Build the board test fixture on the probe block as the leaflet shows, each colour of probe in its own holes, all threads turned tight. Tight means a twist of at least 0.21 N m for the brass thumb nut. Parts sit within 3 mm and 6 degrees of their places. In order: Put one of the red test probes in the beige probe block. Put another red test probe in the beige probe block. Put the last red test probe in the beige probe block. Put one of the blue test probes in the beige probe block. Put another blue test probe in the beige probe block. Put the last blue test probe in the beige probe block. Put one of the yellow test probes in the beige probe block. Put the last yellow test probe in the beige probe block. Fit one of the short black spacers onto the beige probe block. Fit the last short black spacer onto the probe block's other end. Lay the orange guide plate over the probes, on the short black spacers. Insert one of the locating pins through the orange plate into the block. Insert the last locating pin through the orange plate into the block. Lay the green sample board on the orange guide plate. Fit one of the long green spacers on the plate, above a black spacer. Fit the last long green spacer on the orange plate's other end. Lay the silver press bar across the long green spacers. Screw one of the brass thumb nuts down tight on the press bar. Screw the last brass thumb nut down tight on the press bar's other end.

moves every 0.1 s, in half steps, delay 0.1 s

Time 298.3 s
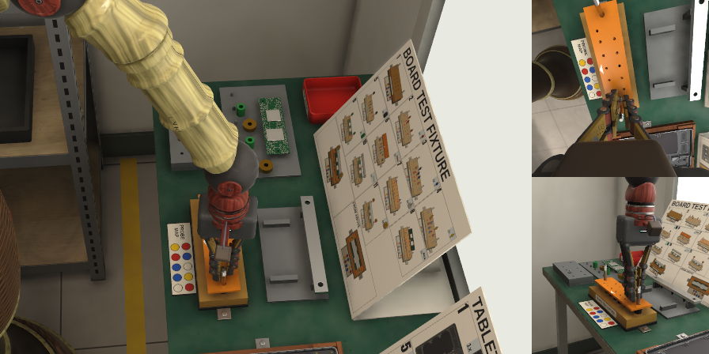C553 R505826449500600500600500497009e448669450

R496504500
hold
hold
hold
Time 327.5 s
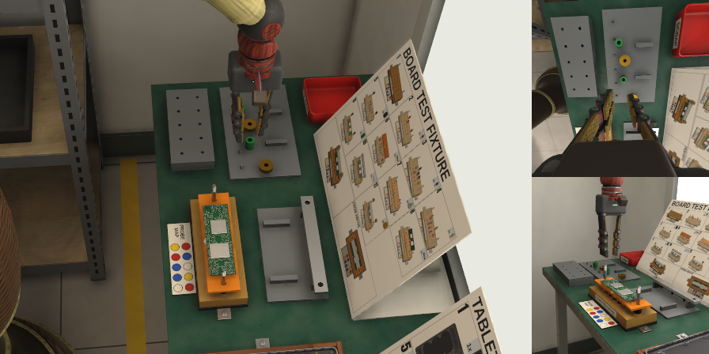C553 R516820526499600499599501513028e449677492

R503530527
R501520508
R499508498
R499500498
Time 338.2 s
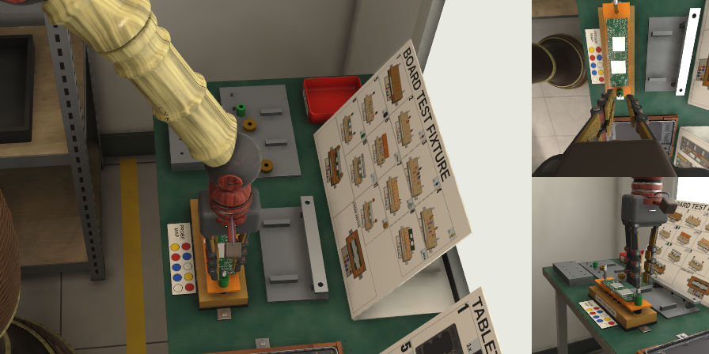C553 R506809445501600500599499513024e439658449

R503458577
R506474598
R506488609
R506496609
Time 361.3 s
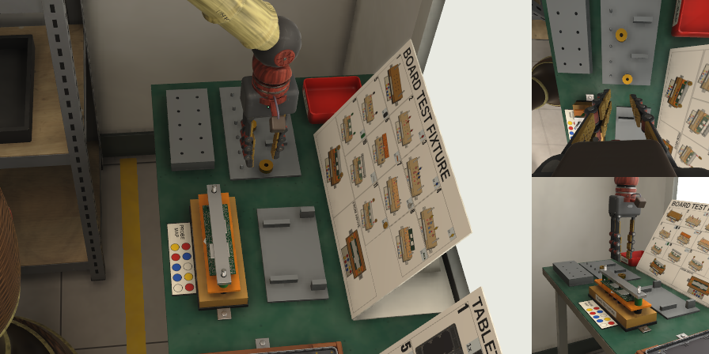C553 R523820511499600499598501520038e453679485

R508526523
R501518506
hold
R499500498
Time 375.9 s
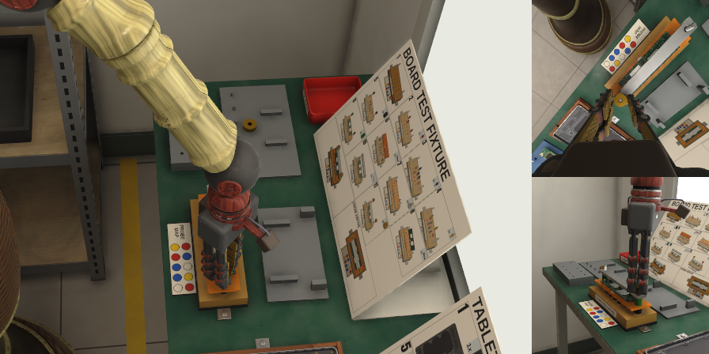C553 R505817444500600500562500579026e443664447

hold
hold
R496496500500506500500
R496496500500546500500
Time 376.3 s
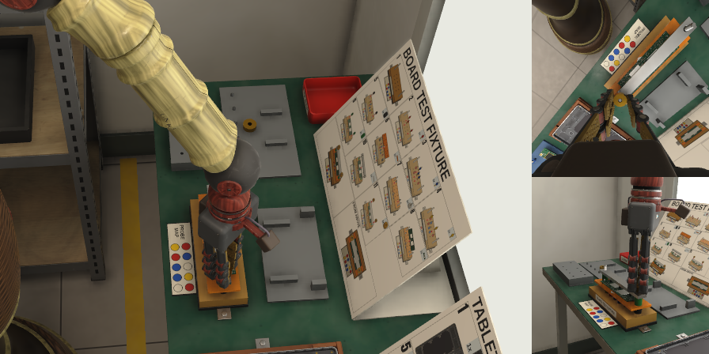C553 R505817444500600500562500578026e443663447

R496496500500588500500
R496496500498606501500
R496496500498610501500
R496496500498610501500
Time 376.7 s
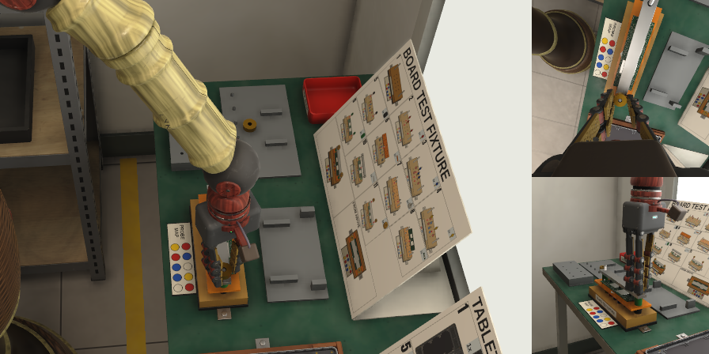C553 R505817444500600500597500525025e443663447

R496496500500610500500
R496496502500610500500
R498496501500610500500
R498496501498610501500
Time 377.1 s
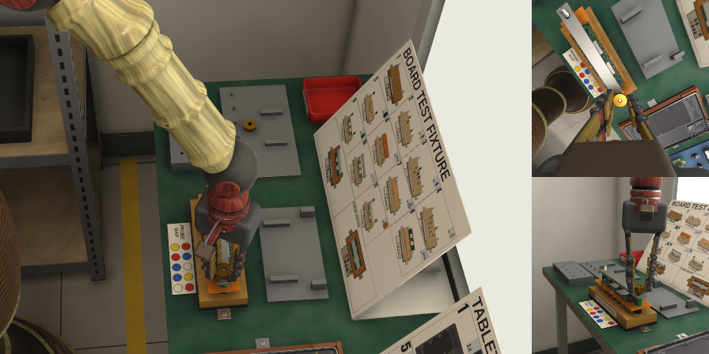C553 R505817444501600500583500445025e443663447

R498496501500610500500
R498496501500610500500
R498496501500610500500
R498496501500608500500
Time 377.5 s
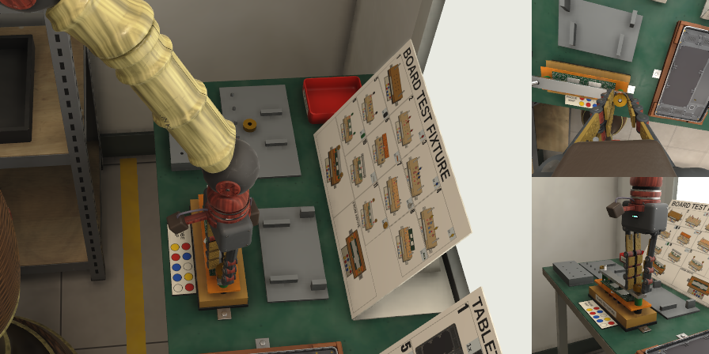C553 R505817444500600500515500401025e443664447

R498496501500610500500
R498496501500610500500
R498496501498610501500
R498496501498610501500
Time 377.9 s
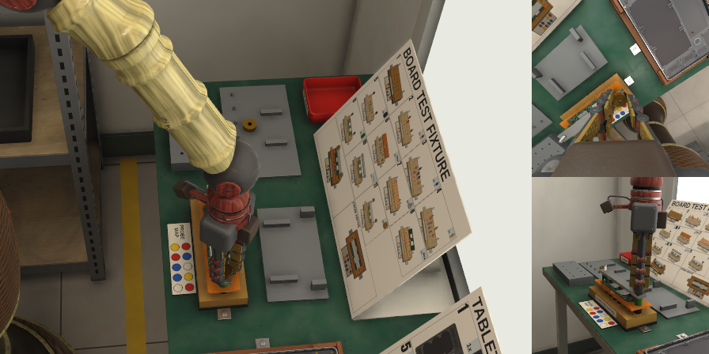C553 R505817444500600501436500423025e443664447

R498496501498608501500
R498496501500608500500
R498496501499610498500
R498496501498610501500
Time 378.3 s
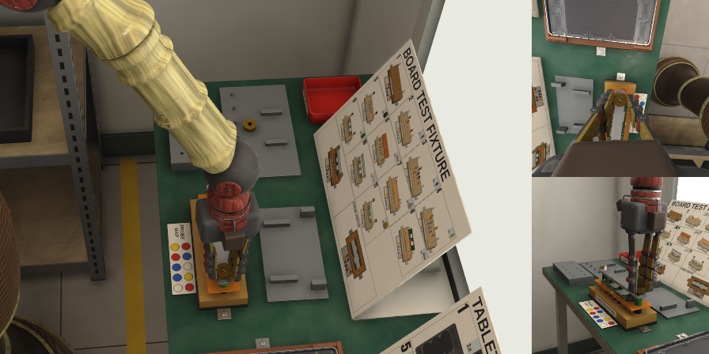C553 R505817444500600501400500495025e443663447

R500496500498610501500
R500496500500610500500
R499496498499610498500
R499496498497610499500
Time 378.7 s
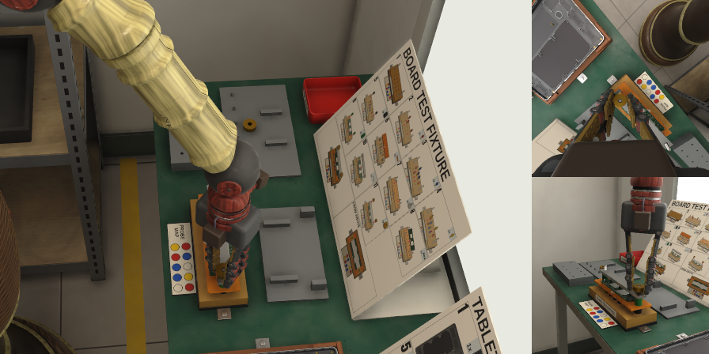C553 R505817444500600501429499571025e443664447

R497496499498602501500
R497496499498562501500
R497496499499522498500
hold
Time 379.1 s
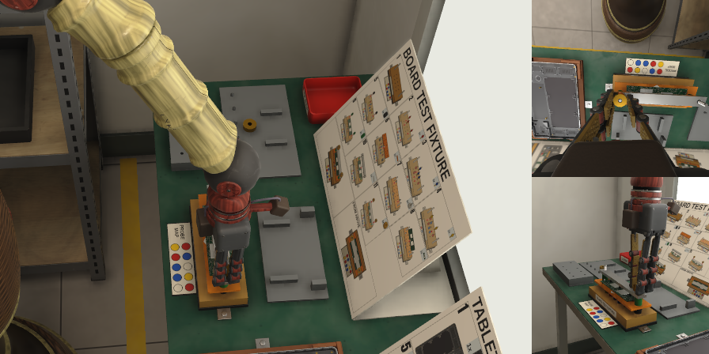C553 R505817444500600501481499598025e443664447

hold
R497496499498498501510
hold
hold
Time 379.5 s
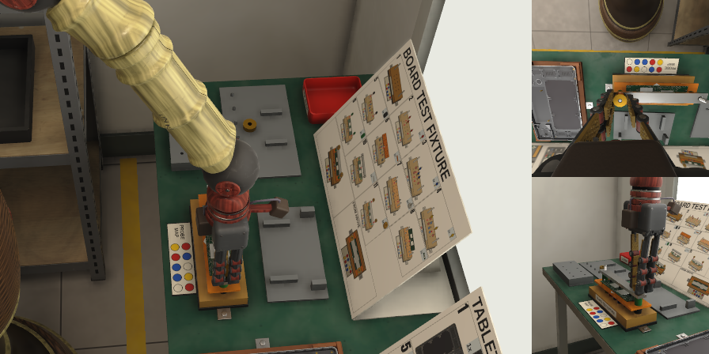C553 R505817444500600500481500598025e443664447

hold
R498496501500500500500
hold
R496498502500492500500
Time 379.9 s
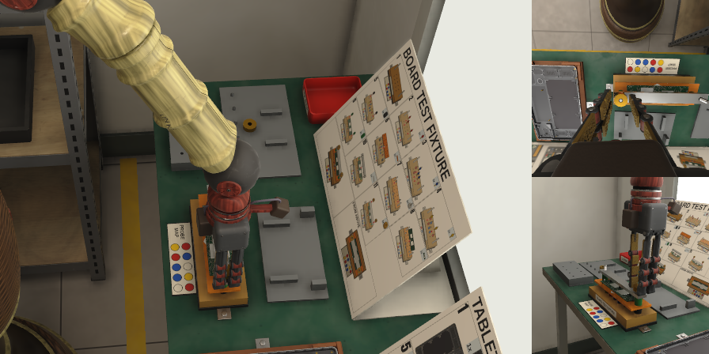C553 R505817444500600500482500598035e444664447

R496498500500454500500
R496496500502412499500
R497496499502394499500
R497496499500390500500
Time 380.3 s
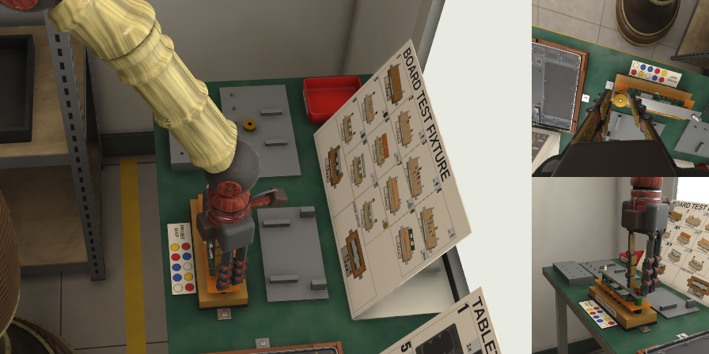C553 R505817444500600500441500580035e443664447

R498496501500390500500
R498496501502390499500
R498498501502390499500
R496498500502390499500
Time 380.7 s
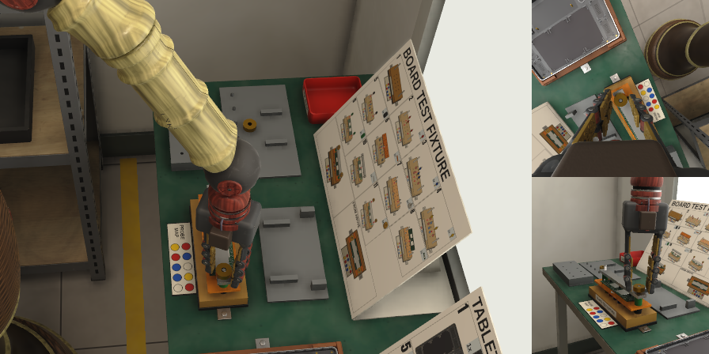C553 R505817444500600500400500510035e444664447

R496496500502390499500
R498496501500392500500
R498496501500392500500
R498496501502390499500
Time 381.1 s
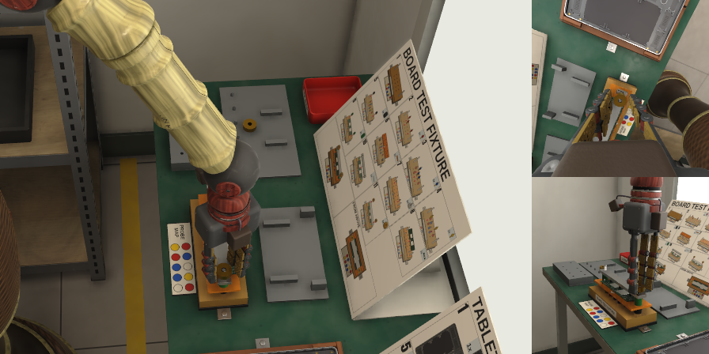C553 R505817444500600500426500433035e444664448

R497496499502390499500
R497496499499390498500
R498496501499390498500
R496496502500390500500
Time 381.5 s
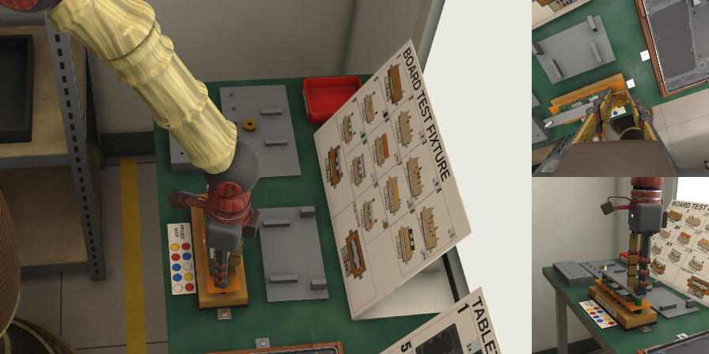C553 R505817444500600500501500400035e443663448

R498496501502392499500
R498496501502392499500
R497496499500390500500
R497496499500390500500
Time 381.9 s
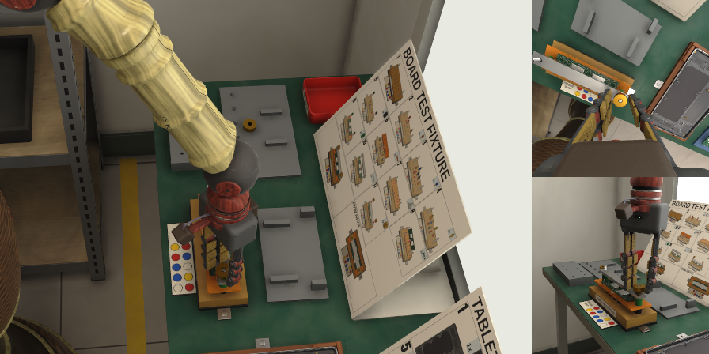C553 R505817444500600500574500433035e443664447

R498498501500390500500
R498498501502390499500
R496496502502390499500
R496496500502392499500
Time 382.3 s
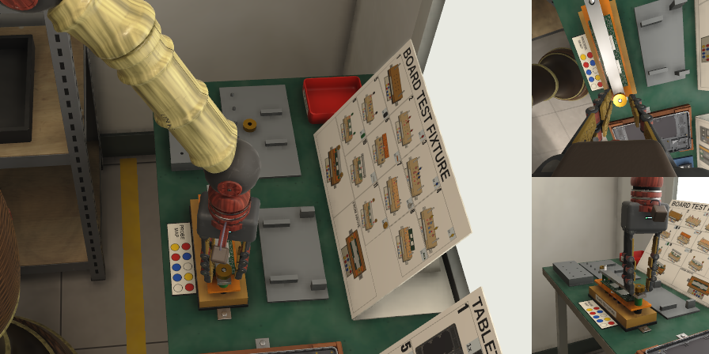C553 R505817444500600500599500511035e443664447

R496496500499392498500
R498496501499398498500
R498496501500436500500
R498496501500478500500
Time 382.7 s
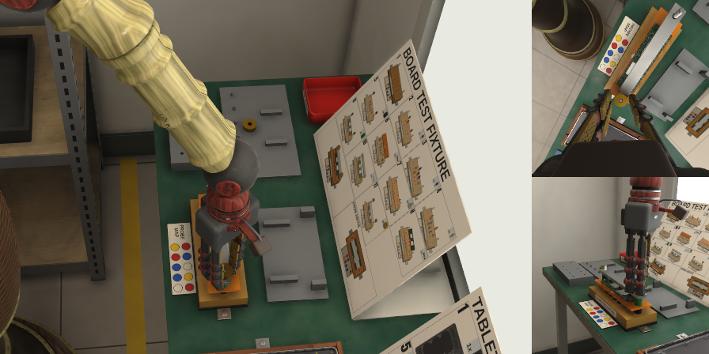C553 R505817444500600500564500577035e443664448

hold
R497496499502500499465
hold
R498496501500502500500
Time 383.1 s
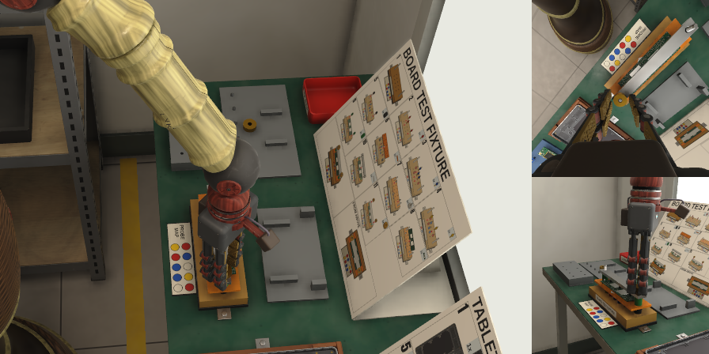C553 R505817444500600500561500579035e443664447

hold
hold
hold
hold
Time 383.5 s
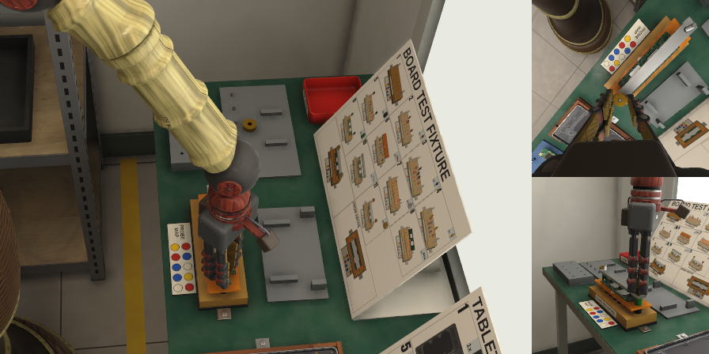C553 R505817444500600500562500579026e443664447

hold
R496498500500506500500
R496498500500542500500
R496498500500582500500
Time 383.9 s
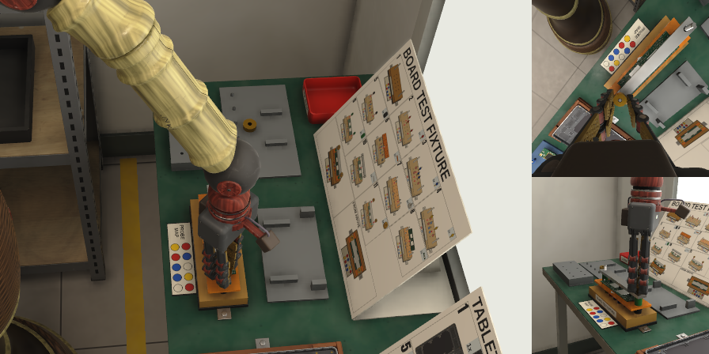C553 R505817444500600500566500575025e443664447

R496498500498598501500
R496498500498602501500
R496498500500602500500
R496498500500602500500
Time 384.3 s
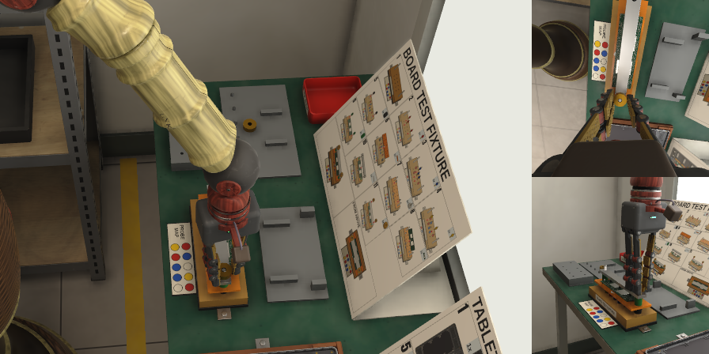C553 R505817444501600500599499510025e443663447

R496498502498602501500
R496498502499602503500
R496498502500602500500
R496498502500602500500
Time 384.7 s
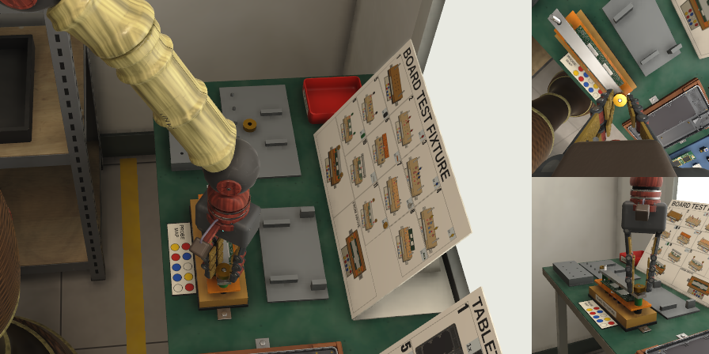C553 R505817444500600500578500438025e443664448

R498498501500602500500
R498498501500602500500
R498498501500602500500
R498498501500602500500
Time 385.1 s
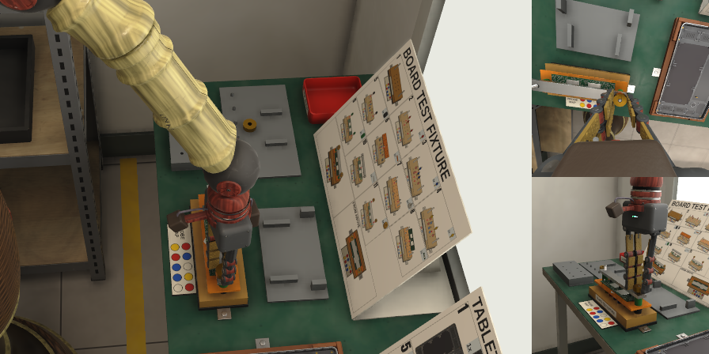C553 R505817444500600500512500401025e443664447

R498498501500602500500
R498498501500602500500
R498498501498602501500
R498498501498602501500
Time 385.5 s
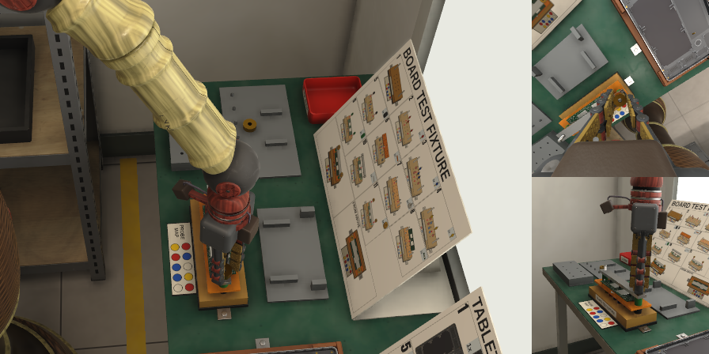C553 R505817444500600501439500421025e444664447

R498498501497602499500
R498498501499602498500
R500498500500602500500
R500498500500602500500
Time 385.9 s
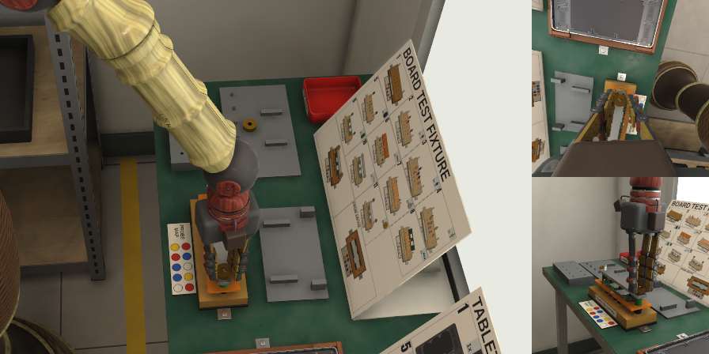C553 R505817444500600500401500486025e444664447

R500498500498602501500
R500496500498602501500
R499496498499602498500
R499496498499602498500
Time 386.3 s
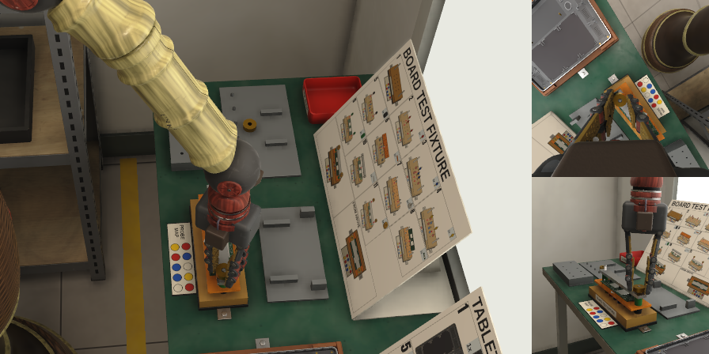C553 R505817444499600500420499560025e444664447

R499496498497602499500
R499496498498594501500
R497496499498558501500
R497496499499520498500
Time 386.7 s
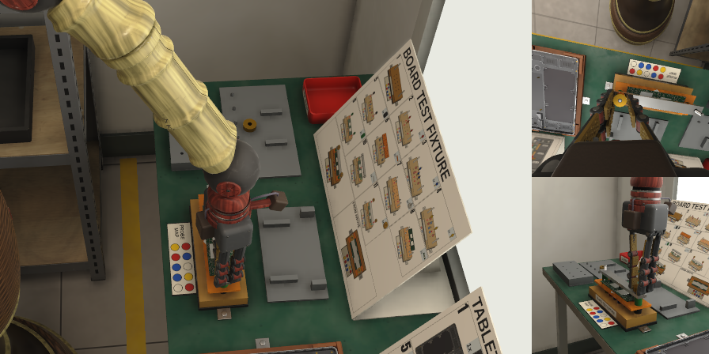C553 R505818444500600501478499598025e444664447

hold
hold
R497496499498500501510
hold
